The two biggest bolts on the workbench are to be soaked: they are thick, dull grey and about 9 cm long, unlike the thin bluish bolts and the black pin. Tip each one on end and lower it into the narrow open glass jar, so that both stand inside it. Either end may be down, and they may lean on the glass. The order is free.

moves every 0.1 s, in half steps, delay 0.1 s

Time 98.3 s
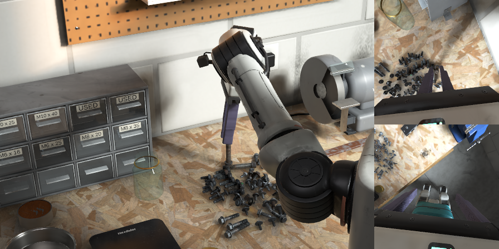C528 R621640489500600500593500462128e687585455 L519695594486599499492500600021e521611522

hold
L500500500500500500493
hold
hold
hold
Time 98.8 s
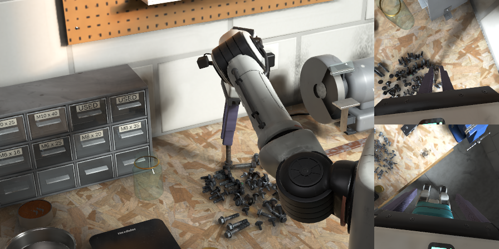C528 R621640489500600500593500462128e687585455 L519695594486599499492500600014e521611522

L500500500500500500495
hold
L500500500500500500495
hold
hold
L500500500500500500504
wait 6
L500488500
L500476500
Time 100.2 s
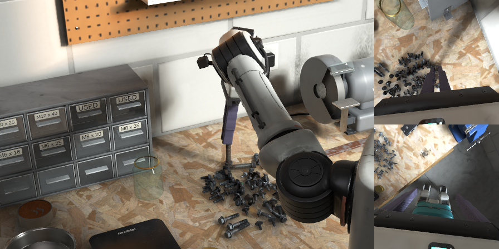C528 R621640490500600500593500462128e687585455 L519695594486599499492500600012e521611522

L500468500
L500470500
L500482500
L500494500
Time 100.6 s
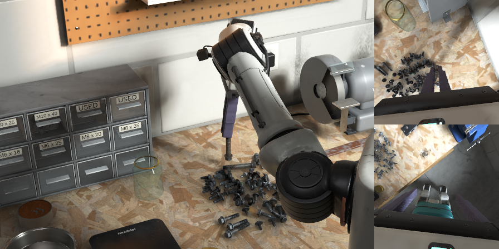C528 R621640489500600500593500462128e687585455 L519689594486599499492500600012e521609521

hold
hold
L498490499
L493478496
L487460491500500497500
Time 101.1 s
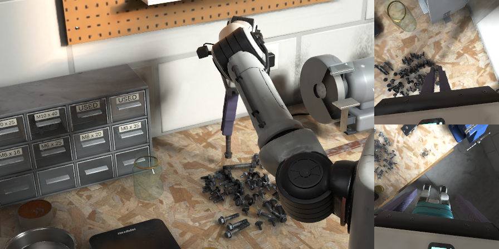C528 R621640490500600500593500462128e687585455 L519688594486599499492500600012e521608521

L478446486500498494500
L460446476500498494500
L442456466500498494500
L429466460501498493500
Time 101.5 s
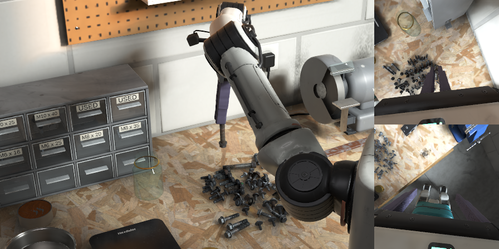C528 R621640489500600500593500462128e687586455 L512677590490599499491500600012e513602515

L423470455501498493500
L421472454500496494500
L421472454500496494500
L421474454500498494500
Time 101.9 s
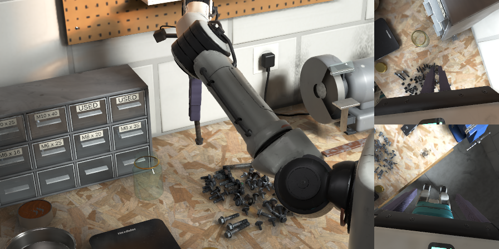C528 R621640489500600500593500462128e687586455 L495671581495600500489500599012e499600504

L423476455500498494500
L427484459500498494500
L432492463500498497500
L439498467500498497500
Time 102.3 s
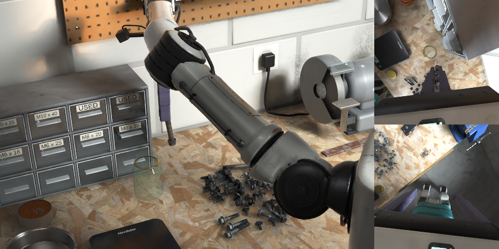C528 R621640489500600500593500462128e687586455 L478667571500600500487500599012e489602496

L448500469
L461500478
L478500486500500500500
L490500494
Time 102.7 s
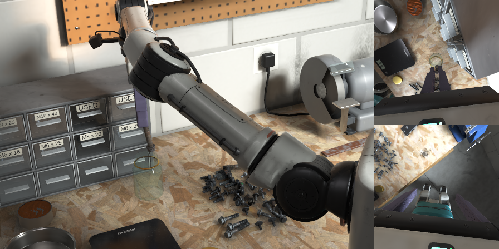C528 R621640489500600500593500462128e687586455 L468667565502600500486500599012e485604492

hold
hold
L500498500
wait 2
L500508500
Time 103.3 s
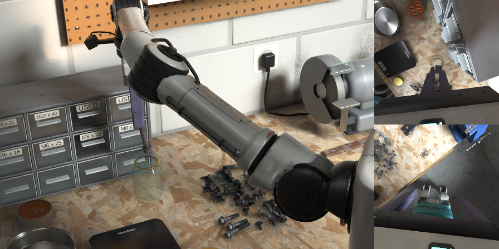C528 R621640489500600500593500462128e687585455 L467667565501600500486500599012e485604492

L502520501
L503538500500500497500
L503550500
L504556501500500497500
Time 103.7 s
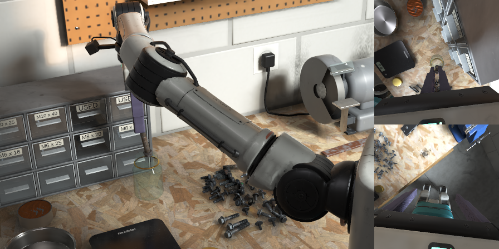C528 R621640489500600500593500462128e687585455 L467673565502600500486500599012e483607492

L509554502
L512550502
L510544501
L507538501
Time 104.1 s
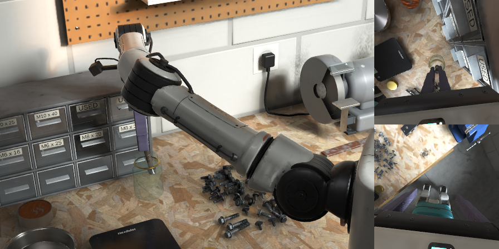C528 R621640489500600500593500462128e687585455 L469684565503600500487500599012e481611492

L506532500501500498500
L503526500
L502520501
L502518501
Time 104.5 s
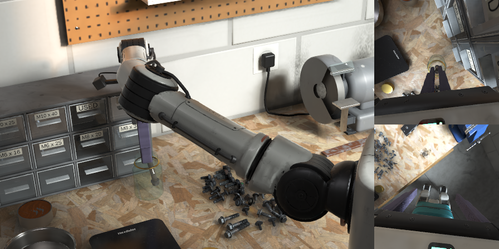C528 R621640489500600500593500462128e687585455 L470691565504600500486500599012e480614492

L500518500
L500514500
L500508500
L500502500
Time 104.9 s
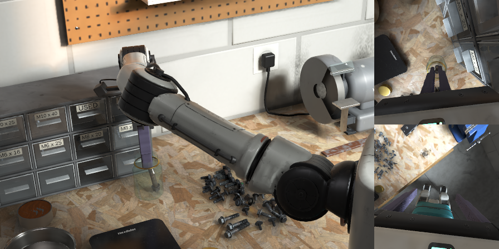C528 R621640489500600500593500462128e687585455 L470695565504600500486500599012e480615492

hold
hold
L500502500500500500510
L500502500500500500503
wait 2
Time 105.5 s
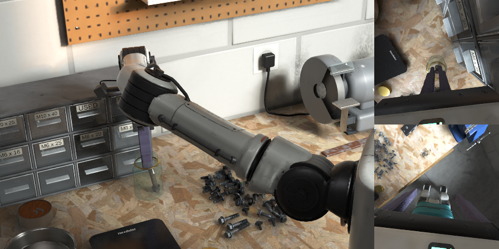C528 R621640489500600500593500462128e687585455 L470695565504600501487500599015e480615492

hold
hold
hold
L500492500
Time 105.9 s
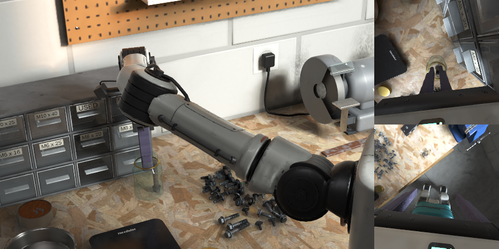C528 R621640489500600500593500462128e687586455 L470695565504600500487500599015e480615492

L500484500
L498472499
L500460500500500500504
L509448505
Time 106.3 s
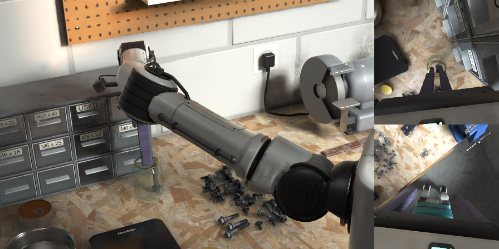C528 R621640489500600500593500462128e687585455 L470689565504600501486500599015e480613491

L522448514502502501500
L552476528503504503500
L580506542503506503500
L592524547503508503500
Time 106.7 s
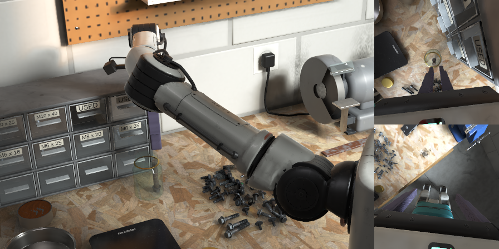C528 R621640489500600500593500462128e687585455 L481683571502600502489498599019e485608495

L595526549504508501500
L593526548506506502500
L590526548506506502500
L581534543506506500500
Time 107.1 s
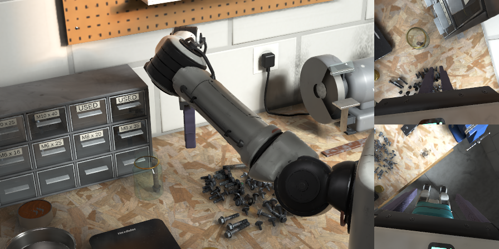C528 R621640489500600500593500462128e687585455 L501689581500600505495495600019e495606505

L568542537506506500500
L553548530
L543550524503502500500
L528540516
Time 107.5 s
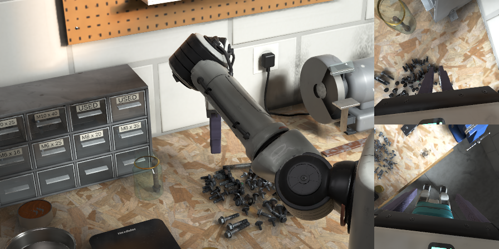C528 R621640489500600500593500462128e687585455 L514700588500600507497493600019e504608513

L516526509
L507512504
hold
hold
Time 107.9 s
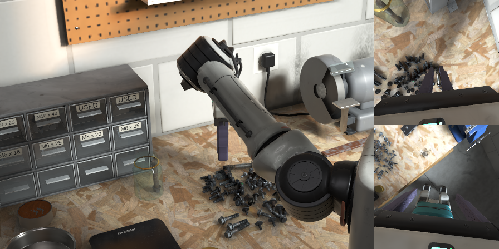C528 R621640489500600500593500462128e687585455 L516703589500600508498492600019e505610515

hold
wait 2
L506502500
L514504502
L529510503
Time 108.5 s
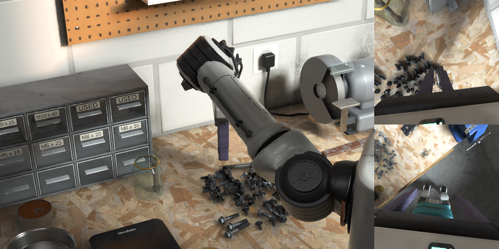C528 R621640489500600500593500462128e687586455 L518703589500600508498492600019e506610515

L539514504
L537520503500498500500
L530524502
L517526501
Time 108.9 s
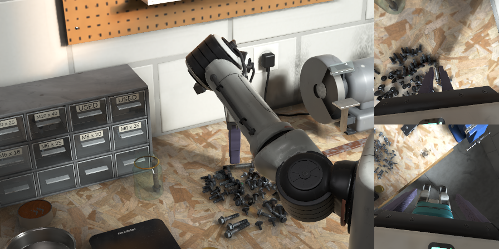C528 R621640489500600500593500462128e687585455 L525708590500600507497493600019e510611518

L504526501498500499496
L499522502498504499500
L499518504500508500500
L499510507500514500500
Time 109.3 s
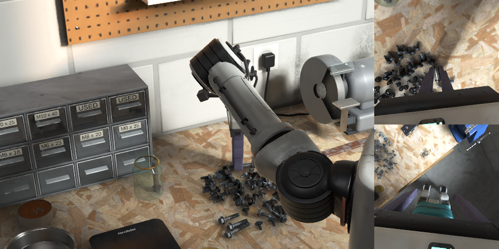C528 R621640489500600500593500462128e687585455 L526713591500600507500493600018e511614519

L499504510500518500500
L497500510500518500500
L489500509500516500500
L482500509
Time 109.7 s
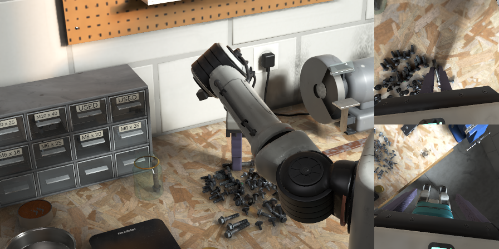C528 R621640489500600500593500462128e687585455 L524713593501600506513493599015e512616520

L475500505500504500500
L471500504
L471500504
L476500503
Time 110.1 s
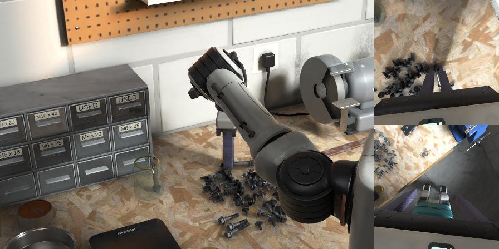C528 R621640489500600500593500462128e687586455 L519713594501600506514494599015e510618520

L485502503
L490502502
L494502500
hold
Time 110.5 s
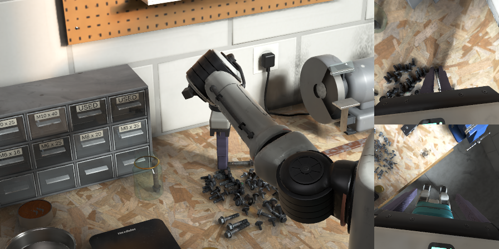C528 R621640489500600500593500462128e687586455 L516713594501600506514493599015e509619520

hold
hold
L497500500500492500500
L494500500500486500496
L494500500500490500500
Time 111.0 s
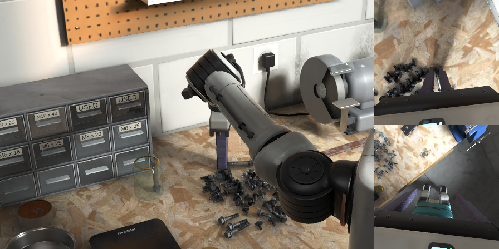C528 R621640489500600500593500462128e687586455 L516713594501600506511493599015e509619520

hold
L500494500
L501484498
L503470497501500498500
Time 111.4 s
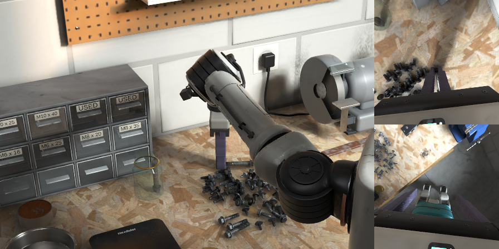C528 R621640490500600500593500462128e687586455 L515712594501600507508493599012e509618520

L505458497
L512452495500500497500
L522454495
L528456495
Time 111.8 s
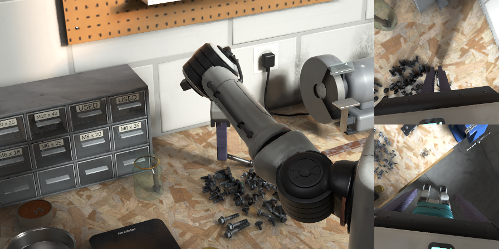C528 R621640489500600500593500462128e687586455 L517704593502600507507493599012e508613517

L528456495500500497500
L524456494
L518458497
L511468496498500499500
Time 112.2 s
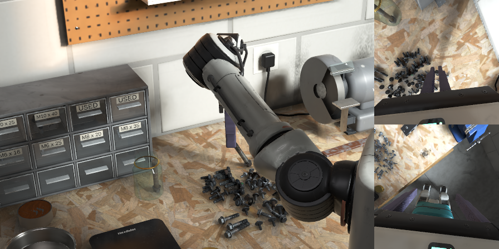C528 R621640489500600500593500462128e687586455 L523694592503600507507493599012e509608515

L506478500
L501490498
hold
hold
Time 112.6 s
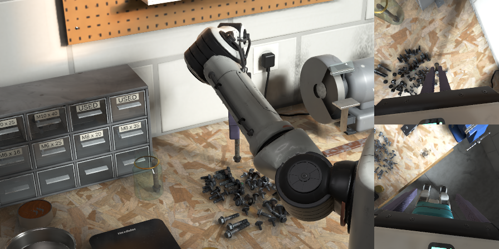C528 R621640489500600500593500462128e687586455 L524690592504600506507493600012e509606515

hold
L496488499500498500497
L490472497499498502500
L479452490499496504500
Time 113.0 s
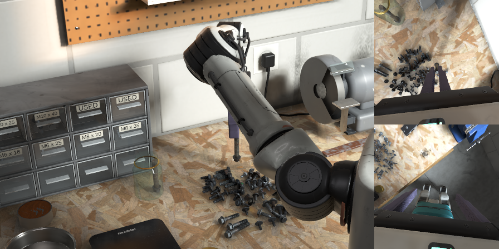C528 R621640489500600500593500462128e687586455 L522686591503600506506494600012e509605514

L466438481499494504500
L442440472496492505497
L422452462495490506500
L410460458496488507500
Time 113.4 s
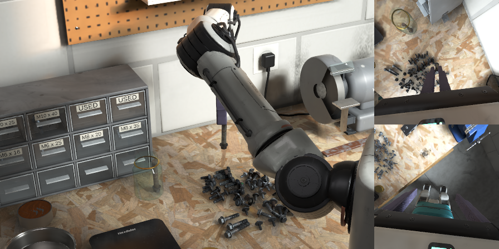C528 R621640489500600500593500462128e687586455 L511675586499600504501496600012e503601508

L408462453496488507500
L408462453495488509500
L407464455495490509500
L410472458496490507500
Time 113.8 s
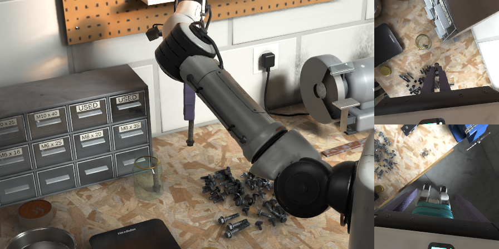C528 R621640489500600500593500462128e687586455 L491667576494600501492498600012e495599500

L414480459496492505500
L425490462496494505500
L434500467496496505500
L451502477
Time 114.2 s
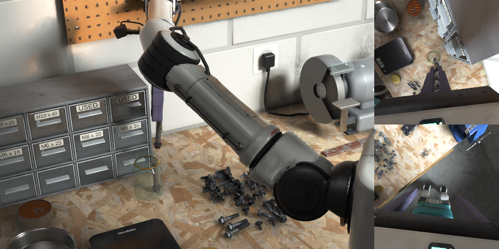C528 R621640489500600500593500462128e687586455 L473665567491600499487500599012e488600494

L469500484499498502500
L485500493
hold
hold
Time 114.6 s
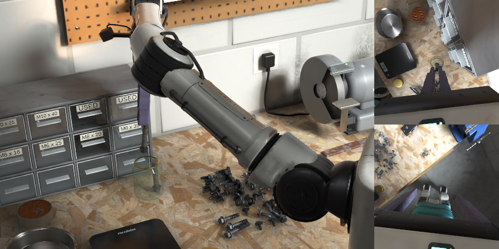C528 R621640489500600500593500462128e687586455 L470665565490600498486500599012e487601492

hold
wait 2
L500506500
L500518500
L500534500
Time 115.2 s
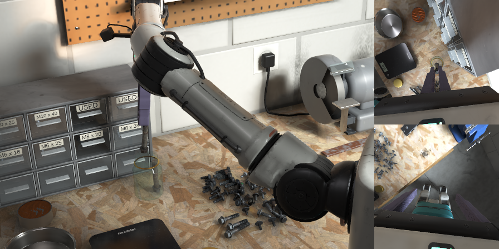C528 R621640489500600500593500462128e687586455 L470666565490599498487500599012e487602492

L500548497e483522496
L500554497e483526496
L500554500
L502550501
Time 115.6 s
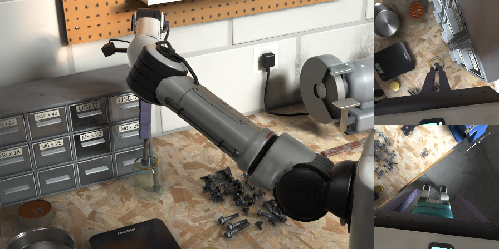C528 R621640489500600500593500462128e687586455 L470677565490599498486500599012e484606492

L503544500
L501540498
L500536500
L500528500
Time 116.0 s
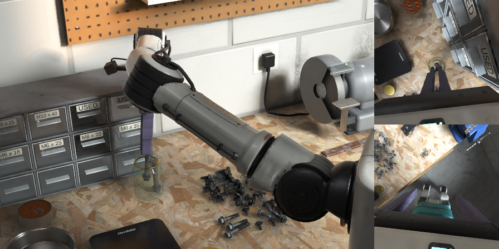C528 R621640489500600500593500462128e687586455 L470686565490599498486500599012e482610492

L500522500
L500518500
L500516500
L500512500
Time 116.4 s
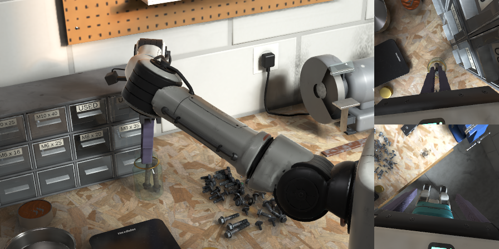C528 R621640489500600500593500462128e687586455 L470691565490599498486500599012e482611493

L500508500
L500504500
hold
hold
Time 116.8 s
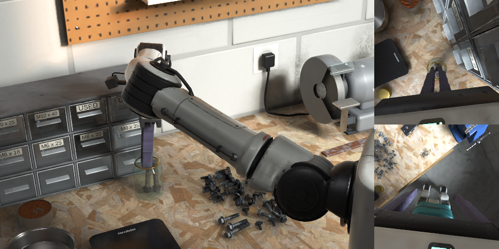C528 R621640489500600500593500462128e687586455 L470693565490599498486500599012e482612493

L500500500502500501503
hold
hold
hold
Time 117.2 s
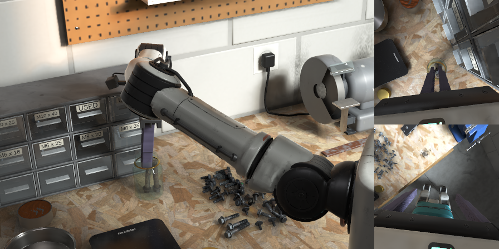C528 R621640489500600500593500462128e687586455 L470693565489599499486500599012e481612492

hold
hold
hold
L500494500
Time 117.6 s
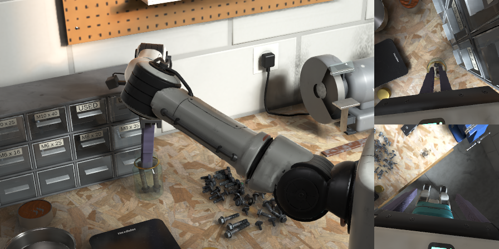C528 R621640489500600500593500462128e687586455 L470693565490599499486500599015e481612492

L500488500
L502480501
L503470500
L504456501
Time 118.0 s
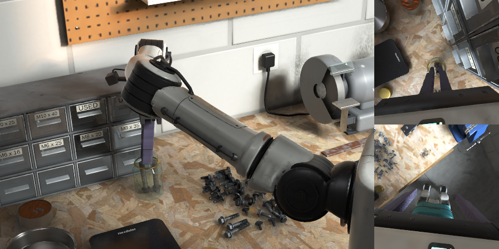C528 R621640489500600500593500462128e687586455 L470689565490599499486500599015e482610492

L510446501500500500537
L526440504
L540440505498500499540
L543446505498500499540
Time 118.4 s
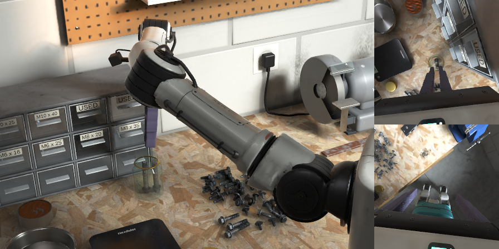C528 R621640489500600500593500462128e687586455 L475676566490599499486500599015e485604492

L540454505500500500540
L530466505500500500536
L519478503
L507490501
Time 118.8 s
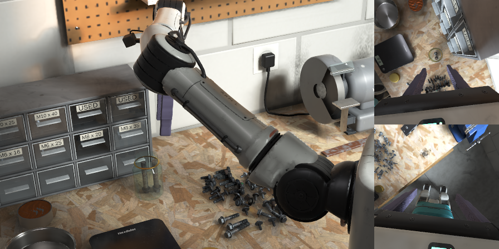C528 R621640489500600500593500462128e687586455 L482668567490599499486500599070e488600493

hold
hold
hold
L500500500
